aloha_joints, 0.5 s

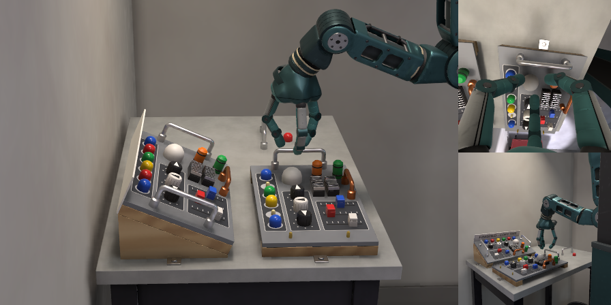R joints -32 -14 128 -20 -79 -151, 321 112 960, -1 0 -100, -100 -2 1, 38, tips 0 -27 153, 24 14 153, -23 14 152. Torso joints 826. Base. Camera -84 1463 1546, 34 -85 -40, -93 -38 1
[-0.564, -0.251, 2.227, -0.341, -1.372, -2.635, 0.26, 0.000, -0.027, 0.153, 0.024, 0.014, 0.153, -0.023, 0.014, 0.152, 0.826, 0.000, 0.000, 0.000]

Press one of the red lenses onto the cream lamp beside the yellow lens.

[-0.173, -0.112, 2.060, -0.314, -1.326, -2.678, 0.26, 0.000, -0.027, 0.153, 0.024, 0.013, 0.153, -0.023, 0.013, 0.153, 0.826, 0.000, 0.000, 0.000]
